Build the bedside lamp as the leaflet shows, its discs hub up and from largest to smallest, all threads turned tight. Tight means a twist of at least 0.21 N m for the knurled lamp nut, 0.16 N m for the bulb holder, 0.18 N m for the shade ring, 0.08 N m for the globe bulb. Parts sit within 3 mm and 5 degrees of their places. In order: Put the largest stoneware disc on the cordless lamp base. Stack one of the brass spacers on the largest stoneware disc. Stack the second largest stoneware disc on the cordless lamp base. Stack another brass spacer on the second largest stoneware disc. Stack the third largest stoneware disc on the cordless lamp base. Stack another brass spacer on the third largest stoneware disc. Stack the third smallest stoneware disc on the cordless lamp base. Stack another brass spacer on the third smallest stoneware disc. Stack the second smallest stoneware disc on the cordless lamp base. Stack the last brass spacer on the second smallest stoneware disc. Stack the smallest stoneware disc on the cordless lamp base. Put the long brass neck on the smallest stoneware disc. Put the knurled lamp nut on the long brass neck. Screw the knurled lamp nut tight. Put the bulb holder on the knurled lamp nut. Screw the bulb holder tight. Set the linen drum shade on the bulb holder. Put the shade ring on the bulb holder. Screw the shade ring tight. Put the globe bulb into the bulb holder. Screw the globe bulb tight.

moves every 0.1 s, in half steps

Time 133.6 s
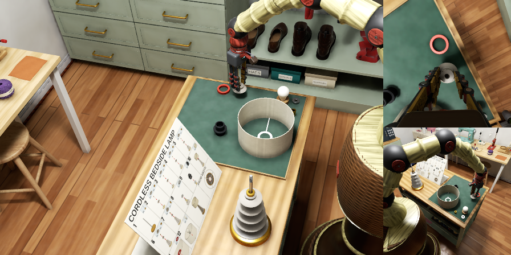C549 R518826590499600500575500567034e573687532

R492416392
R492420386
R492422386
R491420388
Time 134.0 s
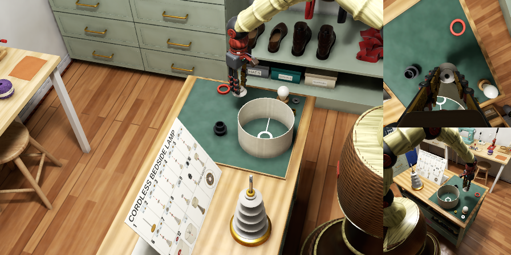C549 R515810568500600501575500567034e577670516

R492420386
R492420384
R492420384
R492420386
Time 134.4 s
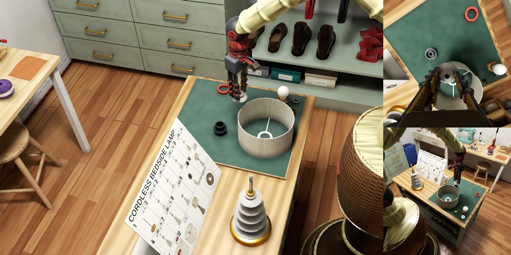C549 R513794544500600501575500567034e583657500

R492420386
R492420386
R490418385
R489418387
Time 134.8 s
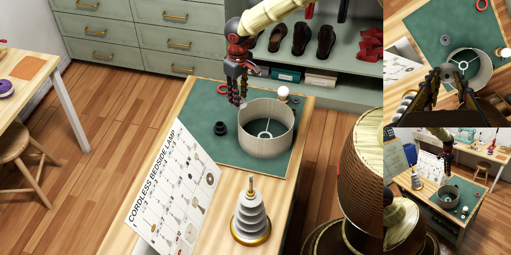C549 R511778521499600501575500567034e591648486

R492420386
R494424386
R495428382
R496436379
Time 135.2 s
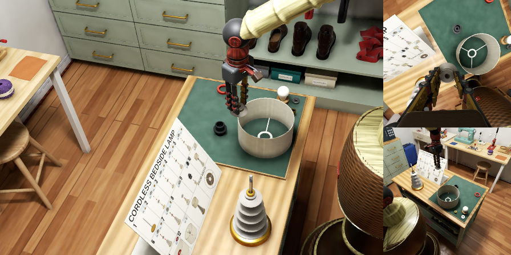C549 R509763498499600501575500567034e599642475

R497446375
R500460371
R501470368
R505484367
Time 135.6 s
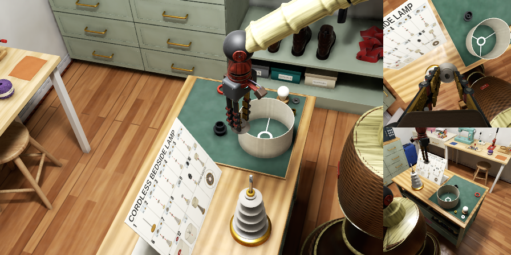C549 R508755471500600501575500567034e603639467

R507494369
R507502382
R508506403
R506504433
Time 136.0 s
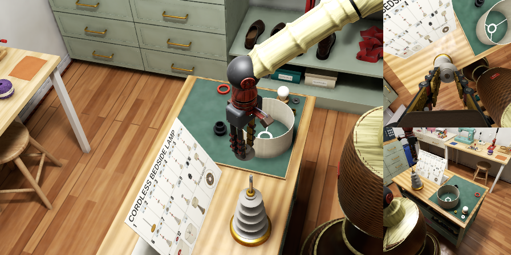C549 R508755446500600501575500567034e603639461

R505502460498500499500
R503498482
R504498495498500499500
R502496501
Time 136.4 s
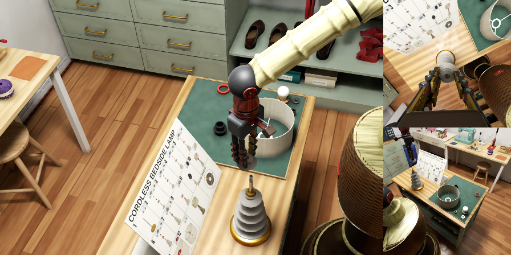C549 R509756441500600500575500567034e602640460

hold
hold
hold
R503496503
R503496505
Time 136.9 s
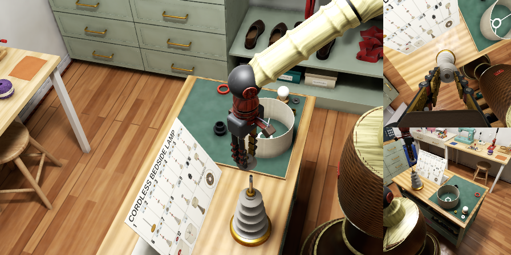C549 R509756441500600500574500567034e602640460

hold
hold
hold
R508498486
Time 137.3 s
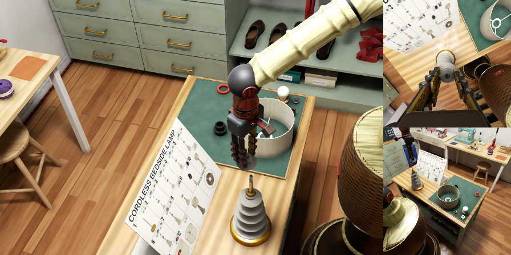C549 R509756441500600500575500567034e602640460

R514502471
R515510467
R511520476
R507528489
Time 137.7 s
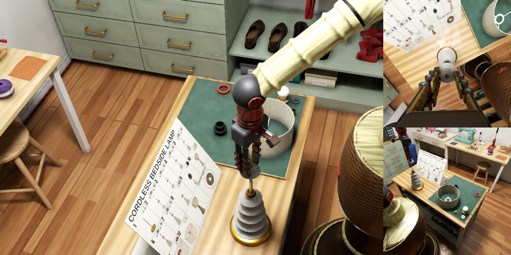C549 R511760435500600500574500567034e601640458

R504536499
R503552503
R503570503
R501580502
